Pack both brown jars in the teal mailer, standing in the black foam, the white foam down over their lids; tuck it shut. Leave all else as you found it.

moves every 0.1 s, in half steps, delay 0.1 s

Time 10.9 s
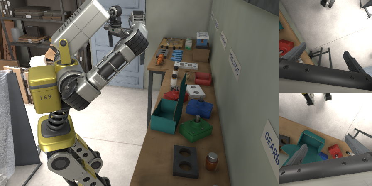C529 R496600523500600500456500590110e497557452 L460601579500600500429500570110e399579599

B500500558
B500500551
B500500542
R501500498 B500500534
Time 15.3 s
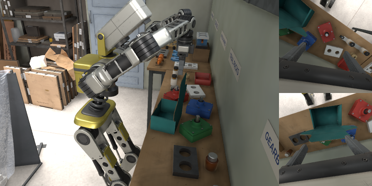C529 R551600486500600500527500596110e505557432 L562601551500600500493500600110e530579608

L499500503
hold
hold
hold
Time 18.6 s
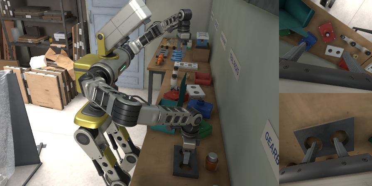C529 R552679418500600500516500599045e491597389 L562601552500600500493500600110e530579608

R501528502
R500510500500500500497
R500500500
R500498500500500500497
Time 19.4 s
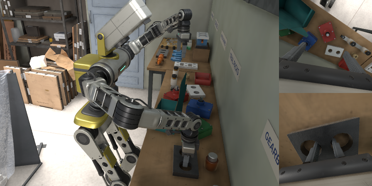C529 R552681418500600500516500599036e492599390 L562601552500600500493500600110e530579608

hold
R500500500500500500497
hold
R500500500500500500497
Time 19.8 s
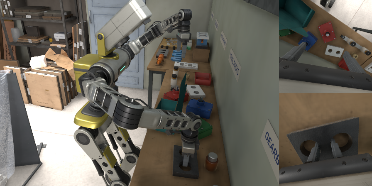C529 R552681418500600500516500599029e492599390 L562601552500600500493500600110e530579608

hold
hold
R500500500500500500496
R500500500500500500509
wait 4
R500480500
R500456500
R500426500
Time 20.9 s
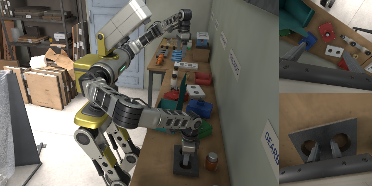C529 R552677418500600500516500599029e491597389 L562601552500600500493500600110e530579608

R498402501e482454496
R491390503e477450495
R475396506e470458491
R439430514500504500500e449470479
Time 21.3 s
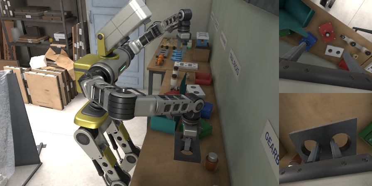C529 R550654419500600500516500599029e486588388 L562601552500600500493500600110e530579608

R406466521500506500500e431486470
R389490528501506502497e426502468
R389500539501508502496e435504475
R401502558501510502509
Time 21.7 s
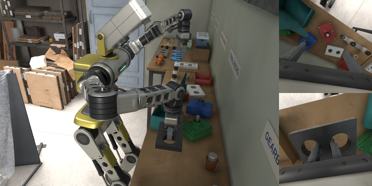C529 R525650427501600500522500597029e471586382 L562601552500600500493500600110e530579608

R419502580501510502500
R457500599501510502500
R493500612502508499500e587462545
R522502617502508499500
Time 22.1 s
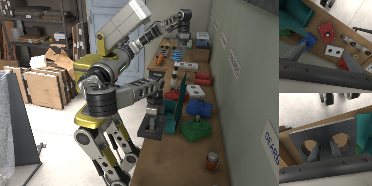C529 R517650445500600499528501596028e479582386 L562601552500600500493500600110e530579608

R538502614503506501500
R549502610503504501500
R556502610502504499500e592486594
R559502609502504499500e581490599
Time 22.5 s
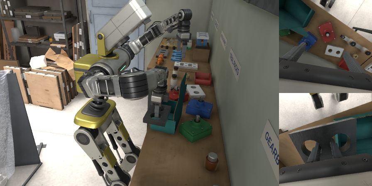C529 R528650472500600499532501595028e501577404 L562602552500600500493500600110e530579608

R561500606502504499500
R559502603502504499500
R552508594502504499500
R536520564
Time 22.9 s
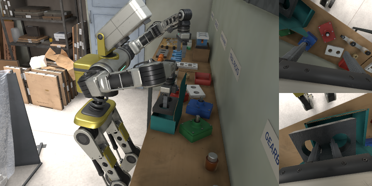C529 R540651493499600500535501594028e515578425 L562601552500600500493500600110e530579608

R518532530
R508524510
R503510503
hold
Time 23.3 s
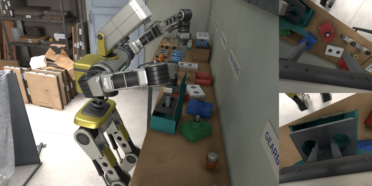C529 R541655495500600500535500594028e517581429 L562601552500600500493500600110e530579608

hold
R500520500
R500542500
R498562501e510522511
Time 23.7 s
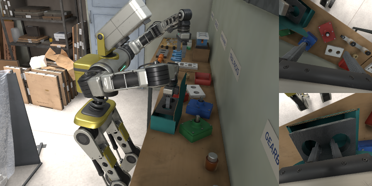C529 R541659495499600500535500594028e518584429 L562601552500600500493500600110e530579608

R499574503499502498500e513532513
R501576502e513538515
R501572502
R500556500
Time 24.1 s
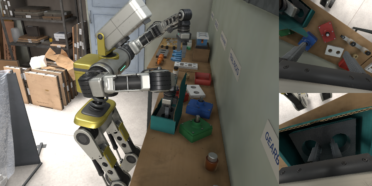C529 R541677495500600500536500593028e521591432 L562601552500600500493500600110e530579608

R500536500
R500518500500500500497
R500506500500500500496
R500500500500500500509
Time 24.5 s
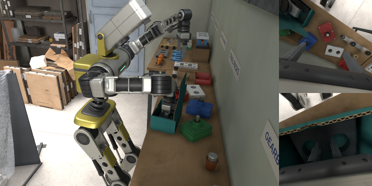C529 R541681495500600500536500593026e521594433 L562601552500600500493500600110e530579608

hold
R500500500500500500497
R500500500500500500509
hold
hold
R500500500500500500516
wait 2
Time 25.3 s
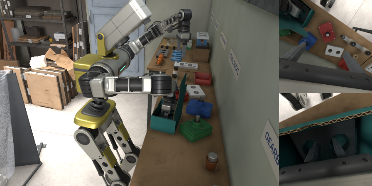C529 R541681495500600500536500593042e521594433 L562601552500600500493500600110e530579608

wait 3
R500488500
R500468500
R500438500
R500408500
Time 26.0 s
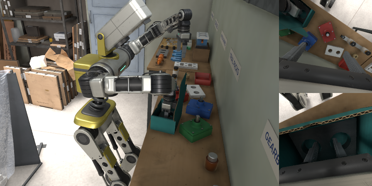C529 R541673495500600500536500593042e521590432 L562601552500600500493500600110e530579608

R494394489
R485396469
R474422441499500498500e458448438
R462462410e446466415
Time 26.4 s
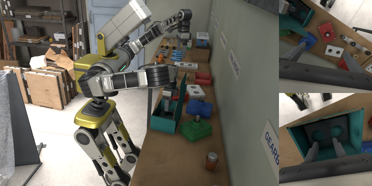C529 R538652488501600500536500593042e514578423 L562601552500600500493500600110e530579608

R455490391499500496500e438486401
R455500384e426496398
R463502382497500497500
R474502378497500497500
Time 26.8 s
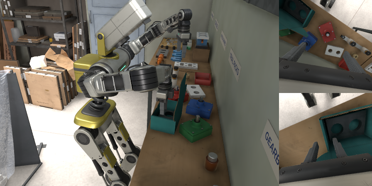C529 R529651464504600499536499593042e498577401 L562602552500600500493500600110e530579608

R498502379497500497500
R526502382
R555502393497500499500e455518466
R578502405497500497500e485512488
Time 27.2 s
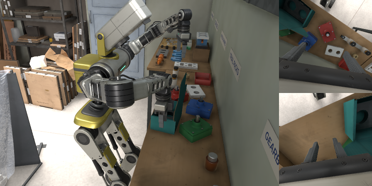C529 R532651441506600498536499593042e482582387 L562601552500600500493500600110e530579608

R595502418496500495517e511510503
R603502430496500495500e532510515
R610500438496500495500e546512523
R615500445498500494500e558510534
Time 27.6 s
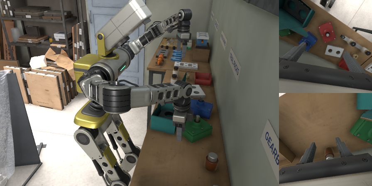C529 R552651424509600497536500593059e488585390 L562601552500600500493500600110e530579608

R615506451498500494500
R610512457498500494500
R584524468498500494500
R546540485
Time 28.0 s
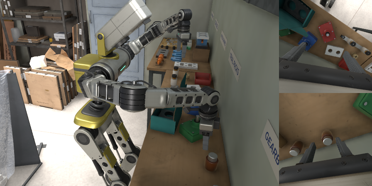C529 R577654412512599496536500593059e501589398 L562601552500600500493500600110e530579608

R516536497
R504518501
hold
hold
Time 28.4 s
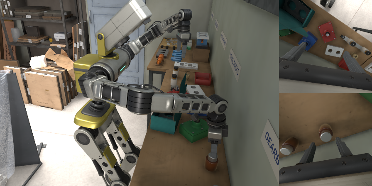C529 R579658412513599496536500593059e502592399 L562601552500600500493500600110e530579608

R501500502
hold
hold
R501500502
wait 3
R501520502500500500489
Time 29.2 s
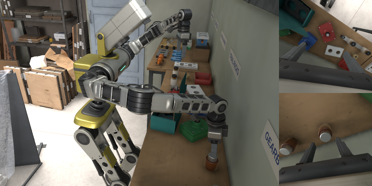C529 R579659412513599495536500593059e502592399 L562601552500600500493500600110e530579608

R501540502
R501546502
R500540500
R500524500
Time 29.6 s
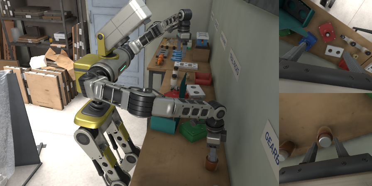C529 R579668413513599495536500593048e503596400 L562601552500600500493500600110e530579608

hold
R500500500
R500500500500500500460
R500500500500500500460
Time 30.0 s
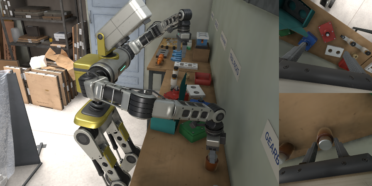C529 R579668413513599495536500593036e504597400 L562601552500600500493500600110e530579608

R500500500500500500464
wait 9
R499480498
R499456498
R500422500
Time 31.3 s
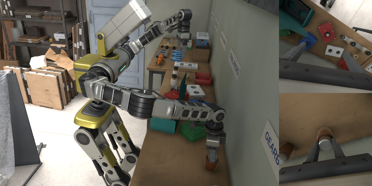C529 R579666412513599495536500593036e503595399 L562601552500600500493500600110e530579608

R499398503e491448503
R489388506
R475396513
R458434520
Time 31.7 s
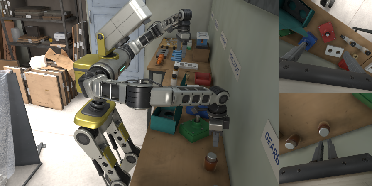C529 R577644413513599495536500593000e499583399 L562601552500600500493500600110e530579608

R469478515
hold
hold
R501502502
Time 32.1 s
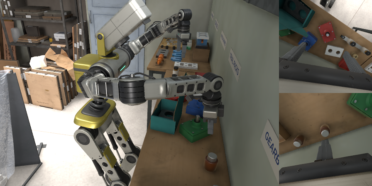C529 R573638416513599495536500593000e496582397 L562601552500600500493500600110e530579608

hold
R500500500500500500540
R505512496500500500540
R512530492500500500540
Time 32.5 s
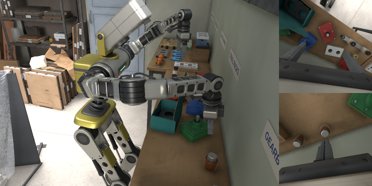C529 R573638416513599495536500593031e497582397 L562601552500600500493500600110e530579608

R521554487500500500519
R528576482
R523580486
R511564494
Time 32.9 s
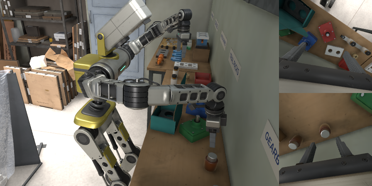C529 R578654413513599496536500593059e501590398 L562601552500600500493500600110e530579608

R504536499
R500514500
hold
hold
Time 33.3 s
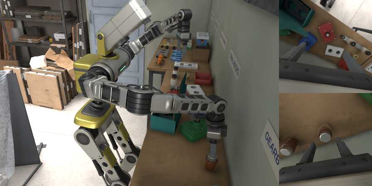C529 R578659412513599495536500593059e502592399 L562601552500600500493500600110e530579608

R500502500500500500489
R500518500
R500536500
R500544500
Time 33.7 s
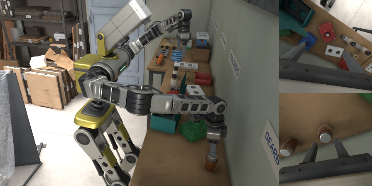C529 R578663412513599495536500593048e502594399 L562601552500600500493500600110e530579608

R500542500
R500524500
R500508500
hold
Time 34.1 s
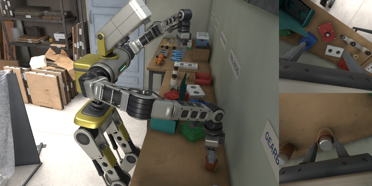C529 R578668412513599495536500593048e503597399 L562601552500600500493500600110e530579608

R500500500500500500460
R500500500500500500460
R500500500500500500464
hold
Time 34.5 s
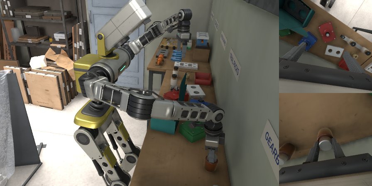C529 R578668412513599495536500593036e503597399 L562601552500600500493500600110e530579608

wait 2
R500480500
R500456500
R500422500e494456502
R498398501e491448503
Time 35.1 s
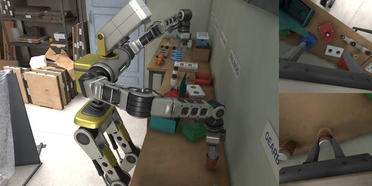C529 R578659412513599495536500593036e502592399 L562601552500600500493500600110e530579608

R491386505
R475394513
R442428530
R411468544
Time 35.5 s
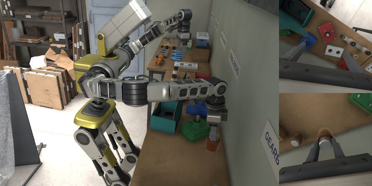C529 R569638417513599495536500593036e495582396 L562601552500600500493500600110e530579608

R395492552
R394498556e443484468
R396500562e453484478
R398502568e461486485
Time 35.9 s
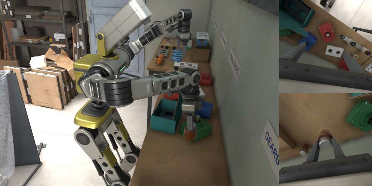C529 R546637430514599495536500593036e483578389 L562601552500600500493500600110e530579608

R404502574
R413502581501500502500
R433502596
R458502609e554466547
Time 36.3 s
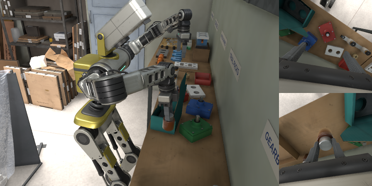C529 R531637445513599495536500593036e482575390 L562601552500600500493500600110e530579608

R487500618e574460570
R511500621e584466588
R527500620e583476597
R537500616e576486601
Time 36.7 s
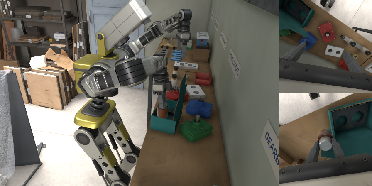C529 R532637474513599494536501593036e499567408 L562601552500600500493500600110e530579608

R544500614e568496604
R548502613e559502607
R547502611
R542504602
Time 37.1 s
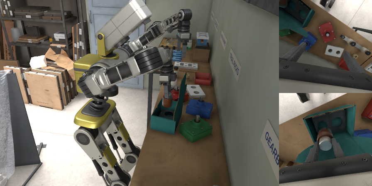C529 R542637498512599495536501593036e511567431 L562601552500600500493500600110e530579608

R528520566
R515532531
R505524509
hold
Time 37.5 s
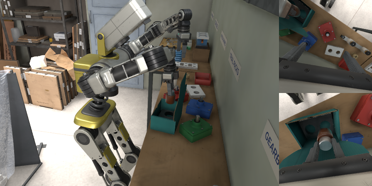C529 R545642504513599495536500593036e516571440 L562601552500600500493500600110e530579608

R501500502
hold
R500502500
R500516500
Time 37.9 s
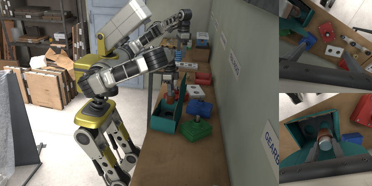C529 R545642504513599495536500593036e516571440 L562601552500600500493500600110e530579608

R500536500
R500558500
R503570501
R501566502
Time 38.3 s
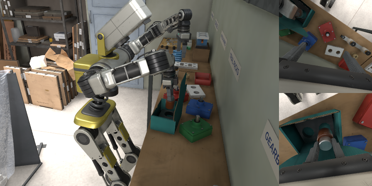C529 R545656504513599495536500593036e518576441 L562601552500600500493500600110e530579608

R500554500e508518512
R500540500e505512509
R500528500
R500524500
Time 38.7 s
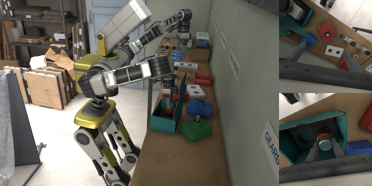C529 R545664504513599495536500593036e520580443 L562601552500600500493500600110e530579608

R500524500
R500524500
R500522500
R500514500
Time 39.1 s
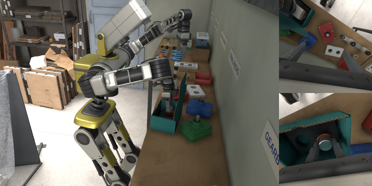C529 R545668504513599495536500593036e521583444 L562601552500600500493500600110e530579608

hold
hold
R500506500500500500514
R500498500
R500478500
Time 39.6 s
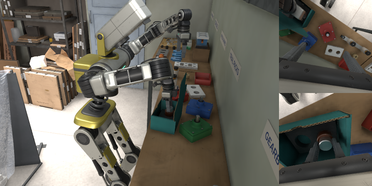C529 R545668504513599495536500593050e521583444 L562602552500600500493500600110e530579608

R499454498
R497430486
R492418469500502500500
R482442434
